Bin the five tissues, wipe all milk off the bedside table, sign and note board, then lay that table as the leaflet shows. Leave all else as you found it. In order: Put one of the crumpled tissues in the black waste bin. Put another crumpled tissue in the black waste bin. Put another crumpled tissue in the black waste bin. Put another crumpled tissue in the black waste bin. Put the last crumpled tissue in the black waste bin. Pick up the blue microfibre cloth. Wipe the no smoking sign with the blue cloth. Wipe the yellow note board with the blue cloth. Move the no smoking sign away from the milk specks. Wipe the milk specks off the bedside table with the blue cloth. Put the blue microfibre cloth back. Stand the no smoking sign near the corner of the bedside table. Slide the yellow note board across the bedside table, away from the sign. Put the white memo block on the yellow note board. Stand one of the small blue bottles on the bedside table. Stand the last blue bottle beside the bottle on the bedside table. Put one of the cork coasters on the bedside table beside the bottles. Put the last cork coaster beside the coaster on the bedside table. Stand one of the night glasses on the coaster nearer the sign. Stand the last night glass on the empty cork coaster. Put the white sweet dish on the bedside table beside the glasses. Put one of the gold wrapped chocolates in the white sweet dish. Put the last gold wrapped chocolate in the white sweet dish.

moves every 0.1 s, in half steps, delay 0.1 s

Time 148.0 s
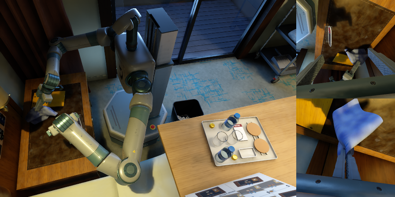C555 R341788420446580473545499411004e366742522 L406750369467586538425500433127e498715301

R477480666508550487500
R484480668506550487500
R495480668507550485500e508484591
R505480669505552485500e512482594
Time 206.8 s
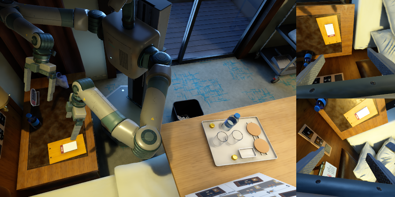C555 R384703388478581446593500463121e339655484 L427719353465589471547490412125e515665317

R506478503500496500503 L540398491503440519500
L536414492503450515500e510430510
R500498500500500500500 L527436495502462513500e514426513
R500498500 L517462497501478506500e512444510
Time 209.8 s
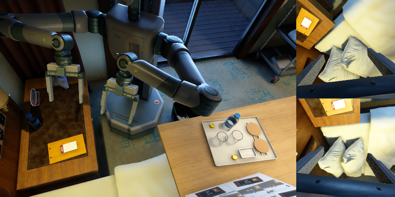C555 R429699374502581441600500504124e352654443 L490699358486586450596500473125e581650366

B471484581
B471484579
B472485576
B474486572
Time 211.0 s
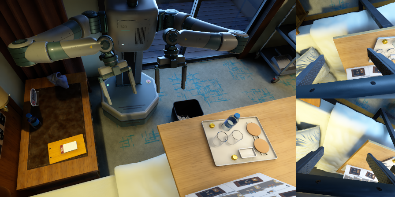C555 R489699383530581450585500552124e385654407 L549699399512585449597500523125e624650444

B512499516
B523498532
B534497548
B543497560
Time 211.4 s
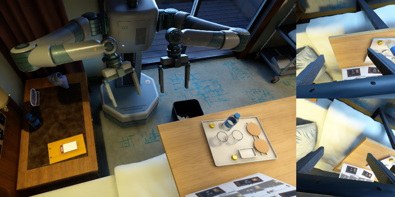C555 R499699377534581452581500558124e397654389 L558699398516585450595500530125e632650449

B548498567
B550498571
B549498570
B545498565
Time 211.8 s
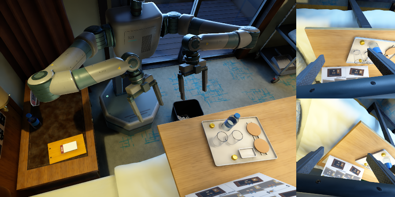C555 R533699361543581460568500573124e431654352 L586699393525586455587500548125e649650458

B538498555
B529498542
B518498527
hold
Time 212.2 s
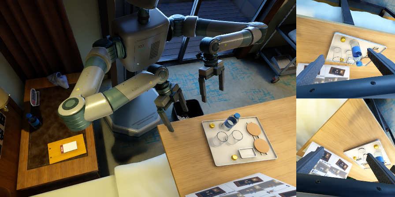C555 R559699354548581467557500582124e456653333 L608700394531586459579500561125e658650467

hold
hold
hold
hold
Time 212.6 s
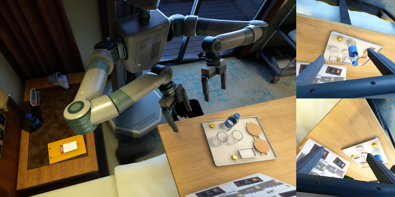C555 R560698355549581467556500583124e456654333 L608699395532585459579500562125e658650467

hold
hold
hold
R521500508502498502495 L517504497502512500500
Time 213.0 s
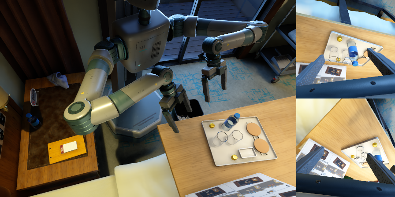C555 R560699354549581467556500583124e456654333 L609699394532586459579500562125e658650467

R548502515503496507486 L537514488504524499496
R583504523506496511500 L565524479508540499500
R606504531508494514492 L582530472510550500496
R618506535507494516500 L595534470512558500500
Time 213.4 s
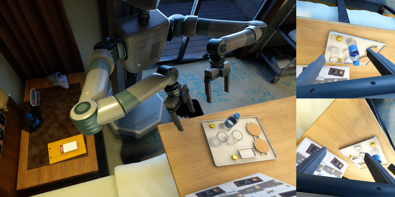C555 R569699356546584470554500584102e470652333 L615702391526587458587498548120e663656476

R621506538507492516491e639486529 L597534468512562500500
R622506536507492516500 L597536468513564498500
R622504536507492516491 L597536468511564498496
R622504534507492516500 L597536468511564498500
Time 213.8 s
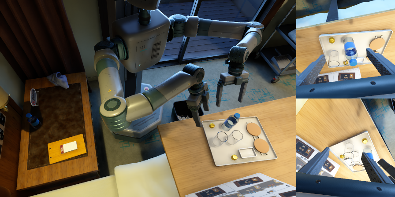C555 R591701362538589477550501586084e494650338 L632709385510591459599495514115e666665486

R622506536508492514500 L599534469511562498500
R622504536508492514500 L599536469513562498500e498522477
R622504534508492512500 L601536467513564498500e494520462
R618502533508494512500 L603538468513564498500e490516443
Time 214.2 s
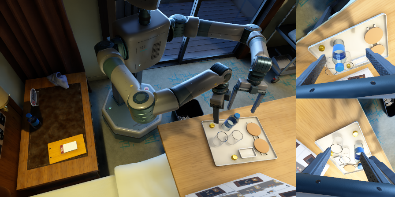C555 R613702367530594483546501589085e517650348 L649715379495593465597496476116e666669484

R611504530506494511497 L607538468511562498500
R591502526505496509500 L605538470511558498500
R568502518 L599534471511552496500
R537498511502498500500 L579528475509542495500
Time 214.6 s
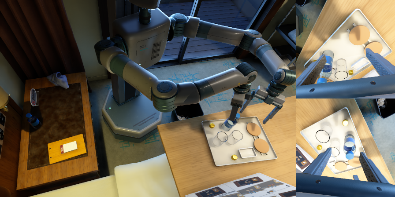C555 R631703372523597489543500590082e535651361 L668722373484595475582499443116e663672471

L556518482507530495500
R500496500 L530508489503518496500
hold
R498498502498500500500 L502498500
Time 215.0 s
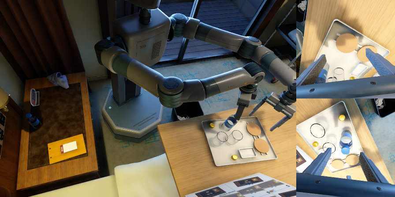C555 R635703372523597489542500591082e536651363 L678726370481596482571501429116e659672461

hold
hold
hold
hold
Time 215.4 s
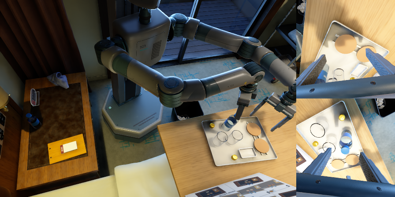C555 R635703373523597489542500591082e536651363 L678726370481597481570500429116e659672461

R496496499 L496496499
R494496497 L496494499
hold
hold
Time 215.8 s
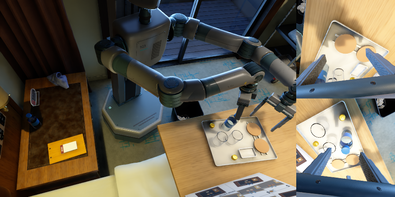C555 R635703372523597489542500591082e536651363 L678726370482597482570500429116e659672461

hold
R498498502 L496498501
hold
R500512502500500500497 L496508501500500500495
R502538498500500500497 L496524499
R507570497500500500497 L494544497500500500492
